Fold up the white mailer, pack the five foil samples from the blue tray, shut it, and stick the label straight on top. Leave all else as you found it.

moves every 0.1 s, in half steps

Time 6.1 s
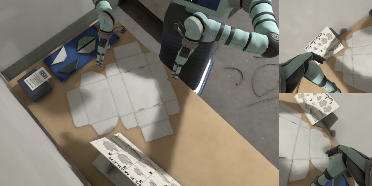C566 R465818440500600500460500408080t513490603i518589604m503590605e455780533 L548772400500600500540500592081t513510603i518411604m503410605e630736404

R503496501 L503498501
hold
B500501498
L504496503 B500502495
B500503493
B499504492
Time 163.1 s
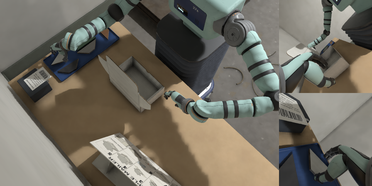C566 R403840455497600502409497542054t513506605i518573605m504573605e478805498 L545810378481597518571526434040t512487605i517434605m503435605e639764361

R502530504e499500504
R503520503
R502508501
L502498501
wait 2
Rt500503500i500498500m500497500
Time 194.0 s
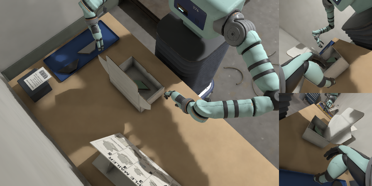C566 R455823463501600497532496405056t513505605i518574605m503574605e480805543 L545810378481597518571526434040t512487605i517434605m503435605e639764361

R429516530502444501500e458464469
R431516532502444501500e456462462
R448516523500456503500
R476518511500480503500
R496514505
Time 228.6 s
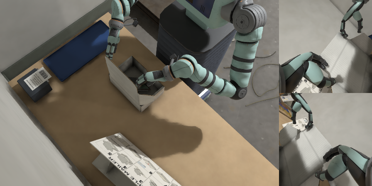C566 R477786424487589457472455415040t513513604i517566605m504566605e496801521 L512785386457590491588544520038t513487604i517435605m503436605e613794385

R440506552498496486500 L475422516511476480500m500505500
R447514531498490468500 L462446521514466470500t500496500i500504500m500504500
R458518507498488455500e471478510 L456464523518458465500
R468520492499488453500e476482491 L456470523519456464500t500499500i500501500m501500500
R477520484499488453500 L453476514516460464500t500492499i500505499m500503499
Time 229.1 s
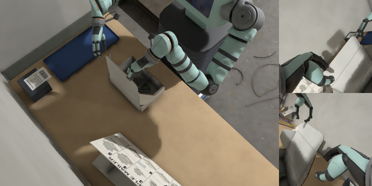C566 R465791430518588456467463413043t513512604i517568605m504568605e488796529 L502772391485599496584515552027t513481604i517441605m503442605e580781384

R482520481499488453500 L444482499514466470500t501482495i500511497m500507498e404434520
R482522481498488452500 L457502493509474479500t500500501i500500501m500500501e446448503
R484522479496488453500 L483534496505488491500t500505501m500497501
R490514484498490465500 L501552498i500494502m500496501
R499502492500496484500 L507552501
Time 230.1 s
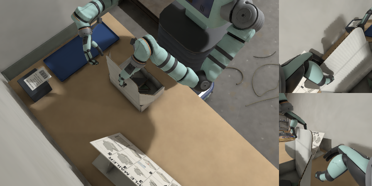C566 R461797425558570459464477409043t513512604i517568605m504568605e483792521 L494784391502600502574498567024t513479604i518442606m503442605e572778387

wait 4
R503498500 L504496501
hold
hold
L504496501
hold
Lt500498501i500504500m500503500
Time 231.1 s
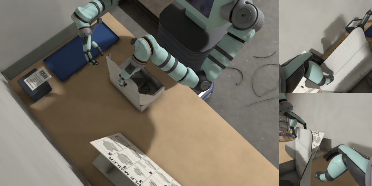C566 R461797425558570459464477409043t513512604i517568605m504568605e483792521 L495784391502600502574498567024t513479604i518442606m503442605e572778387

Lt500496501i500506500m500505500
Li500507500m500505500
Lt500494500i500507500m500505500
Lt500494500i500507500m500505500
Lt500494500i500507500m500505500
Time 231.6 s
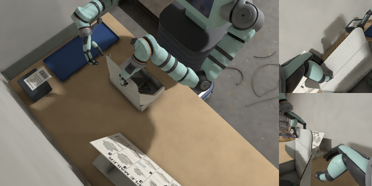C566 R461797425558570459464477409043t513512604i517568605m504568605e483792521 L495784391502600502574498567010t513473605i518451606m503449605e572778387

Lt500494500i500507500m500506500
Lt500494499m500506500
Lt500493499m500506500
Lt500490496i499507497m500502498
Lt503475488i498517492m501506495
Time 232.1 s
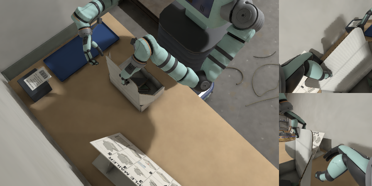C566 R461797425558570459464477409043t513512604i517568605m504568605e483792521 L495784391502600502574498567000t513468605i517458605m503456605e572778387

Lt505463477i497525485m501510493
Lt506461474i497527483m501511493
R504496501 L504496501499500502500i496528483m500511494
L507496503492500507500
L511496506485500516500i496528482
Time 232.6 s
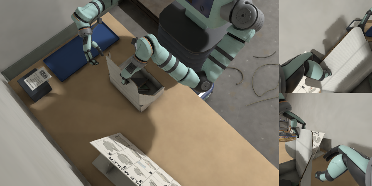C566 R461797425558570459464477409043t513512604i517568605m504568605e483792521 L495784391498600498574503567000t513466604i518457606m505456604e573779387

L512498510475500528500t506463475
L516500513466500536500
L519504515462500541500e554514477
L519506515461500543500e554508474
L517510514461500543500e549504478
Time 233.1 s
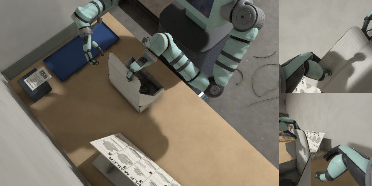C566 R461797425558570459464477409043t513512604i517568605m504568605e483792521 L498784394467589469566545560000t513466604i518457606m505456605e585783383

L516514513459500544500e542504483
L514518511459500544500e536504488
L512520510459502544500e526506493
L509524508458500543500e516508500
L507526503458500543500e507512508
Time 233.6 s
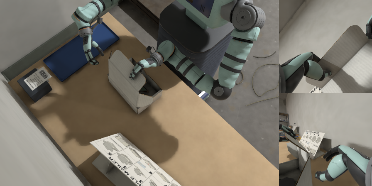C566 R461797425558570459464477409043t513512604i517568605m504568605e483792521 L500787396435546440534589532000t514465604i518457606m505455605e594785381

L506528502458500543500t506464477i496529482m499513492e502514514
L504528501459500544500e492520522
L503526500462500541500e487522528
L501526498466500536500t506466477i496531480m500514491e483522530
L500522497469500532500
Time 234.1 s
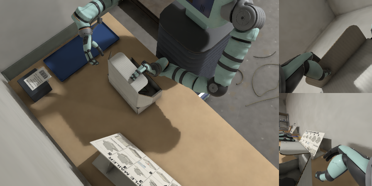C566 R461797425558570459464477409043t513512604i517568605m504568605e483792521 L501791397426499432499600500000t514464603i518456606m504455605e592790387

L500518497474500526500
L500512497486500514500
L500504497499498502500
L500494497517498483500
L500484497530498465500
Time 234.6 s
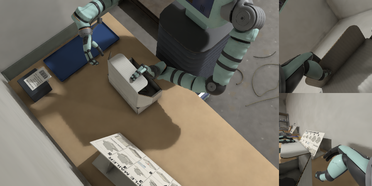C566 R461797425558570459464477409043t513512604i517568605m504568605e483792521 L501792397426494433495600496000t514464603i518456606m504455605e591792389

L501480498537498460500e519476464
L501480496538500459500
L498480493538500459500
L495480493538498459500
L495480493538500459500e497486487
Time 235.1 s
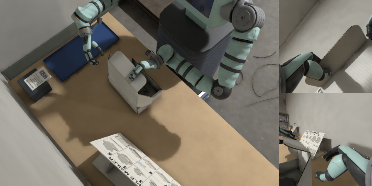C566 R461797425558570459464477409043t513512604i517568605m504568605e483792521 L500788396434545439533590530000t514465604i518456606m504455605e594787382

L496482492536500462500e492486491
L498488496522500476500
hold
hold
hold
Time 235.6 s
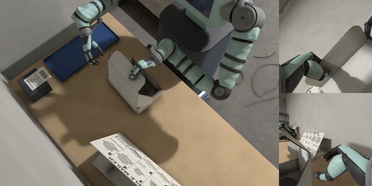C566 R461797425558570459464477409043t513512604i517568605m504568605e483792521 L500787396442561447545579541000t513465604i518457606m504455604e593785381

hold
Lt504472485i497524487m500510495
Lt501490496i499509496m500504498
Lt500501500i500499500m501500500
Lm501499500
Lt500501500i500498500m500498500
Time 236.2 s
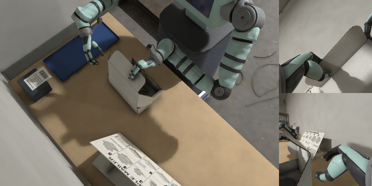C566 R461797425558570459464477409043t513512604i517568605m504568605e483792521 L500787396442561447545579541000t513467604i518455606m504454605e593785381

Lt500502500i500498500m500498500
Lt500505500i500493499m500494500
Lt500511500i500485499m500488500
Lt500516500i499484499m500484500
Lt500517500i499484499m500484500
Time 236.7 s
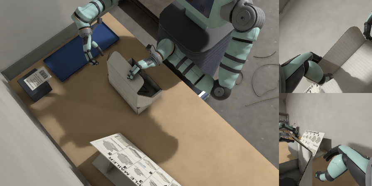C566 R461797425558570459464477409043t513512604i517568605m504568605e483792521 L500787396442561446545579541023t513477604i518441605m504442605e593785381

Li500491500m500490500
hold
Lm500499500
hold
hold
hold
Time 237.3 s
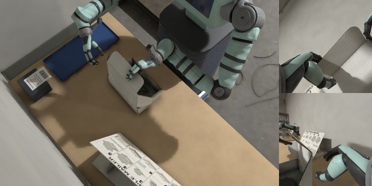C566 R461797425558570459464477409043t513512604i517568605m504568605e483792521 L500787396442561446545579541044t513489604i518432605m504432605e593785381

L504494501501500498500
L514478511505500494500
L525462523509500489500
L536452532
L544452528e504512511
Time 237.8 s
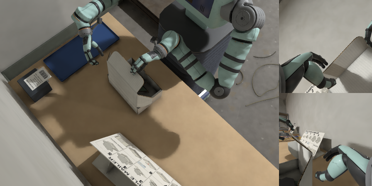C566 R461797425558570459464477409043t513512604i517568605m504568605e483792521 L506779401445567450549575545044t513489604i518432605m504432605e594788383

L564468485e546494478
L584488437502500501500e599470447
L593500413504502501500e632442432
L588506409510508498500e642412435
L553516425522522495500e628386443
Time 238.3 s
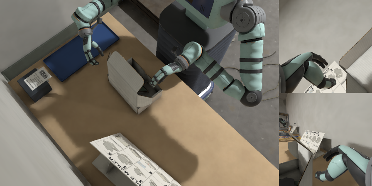C566 R461797425558570459464477409043t513512604i517568605m504568605e483792521 L526778383443570457553571546044t513489604i518432605m504432605e620776370

L514524444536534493500e594374457
L487528459544538489500
L474530469546542488500
L469530475546542491500
L469530475546542491500
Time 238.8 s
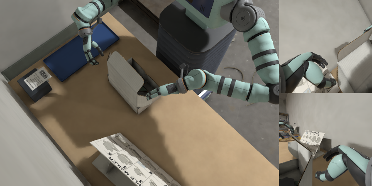C566 R461797425558570459464477409043t513512604i517568605m504568605e483792521 L521788375444582511576545546044t513489604i518432605m504432605e634750363

L469532475546542491500
L468530476546540494500
L463528476545540495500e391410479
L464528471541538494500
L480518484525526492500
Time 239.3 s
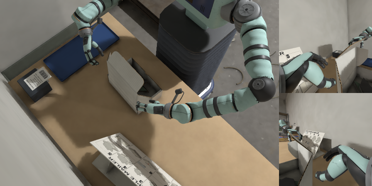C566 R461797425558570459464477409043t513512604i517568605m504568605e483792521 L513797369462571560592525529044t513489604i518432605m504432605e613732358

L494502498
L502496504501502498500
L505496504
hold
hold
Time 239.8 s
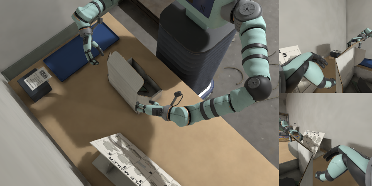C566 R462797425558570459464477409043t513512604i517568605m504568605e483792521 L513797369465570562593523527044t513489604i518432605m504432605e609731358

hold
L499498502
L497498503
hold
hold
hold
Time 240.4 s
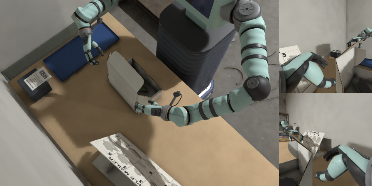C566 R461797425558570459464477409043t513512604i517568605m504568605e483792521 L512797370465570562593523527044t513489604i518432605m504432605e608731358

R537512489497506503500 L479512529497506503500
R570526477496510505500 L462526557496510505500
R570522480493508505500 L471522564495508506500
R555512485493502505500e543530494 L486512556494502508500
R533504491496500505500 L496504533
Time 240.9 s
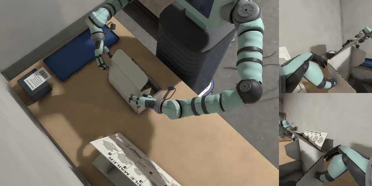C566 R474802420553571454461472412044t511511604i517568605m504568605e493800522 L506802381465571561594528522045t512490604i518432605m504432605e604739358

R515500497496500505500 L502500514497500503500t501499501
R515504510488500511500t503501501 L510502516490500512500t502498501
R523508519481500521500 L521506525481500523500
R530508524479500526500t503501501 L530506527479500529500
R531508525477500528500t503501500 L531508525479500529500t503498500
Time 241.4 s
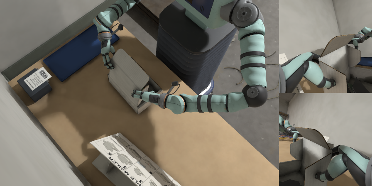C566 R479803422543572445466457417045t512510605i517568605m504568605e502805526 L509803386455572552589543517045t511490605i518432605m504432605e615750360

R530512524476500527500 L528512523477500528500t503498500
R526516521476498527500 L525516523477500528500
R525518520476498527500i501498501 L524520522477500528500
R522522520476500527500t501502500e564516516 L524520522476498530500i499502500
R523524519477500528500 L522522520478498531500
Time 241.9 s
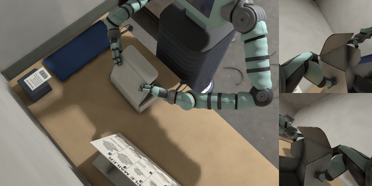C566 R485807427526568431479434427045t514510605i518569606m504568605e519810533 L515807390438569539576565506044t514489605i518431605m504432605e629771369

R523524519477500528500e547508518 L522526520479500529500
R520526516476500527500t500504500m500499500e535504520 L521528519477500528500i500502500
R519530515476500527500t500509499i500495499m500497499e532502515 L519528518477500528500t500499500
R517530514477500528500t500513498i500493499m500495499e532502508 L516530515477500528500
R513528513480498528500t500510499m500497500e526502503 L514530514477500525500
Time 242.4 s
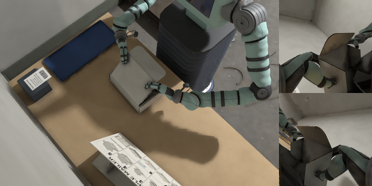C566 R491815432508554416501416446039t513515604i518569605m504565605e530811537 L521815395420555524554584489044t514489605i517432605m504432605e636787382

R504516511497496523500t500506499m500497500e497498510 L511516506477502507500
R497502507513496518500t501502500 L504502498478506490500t500499500i501502500
R496496505514498511500t500501500i500496500 L501496498486504489500
Rt500499500
Ri500497500 Lt499499499
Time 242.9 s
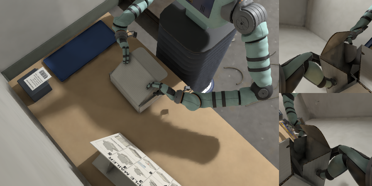C566 R491817433502558419514419442035t513517604i518567606m504562605e527810540 L522817394421559517554580475045t513490605i518432605m504432605e637785381

Rm500501500
Rt501500500i500498499
Ri500498500 Lt500497500i500502500
hold
Ri500499500 L504492498t501500500i499499499m500497500
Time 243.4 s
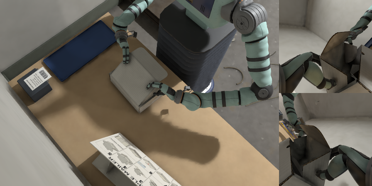C566 R491817433502558419514419442037t513516604i518567605m504563605e527810540 L522817394421559517554580475045t512490604i518432605m504432605e637785381

Rt500500501 L523468480501500493500t501507501i499492500m500491500
L542444467504498483500t501512500i499487500m500488500
L534442489506494467500t500510500i500490500m500491500
L518450522506492454500
L510456539507490447500
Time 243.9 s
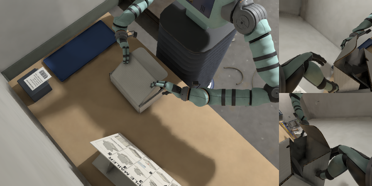C566 R491817433502558419514419442038t512515605i518568605m504563605e527810540 L529808391433572517569569479066t513500604i517421605m503421605e642766370

R499498502 L506460541508490445500
L506462541508490445500
L505462542508490445500
L497464549508492445500e413420474
L482470560509494448500e394444482
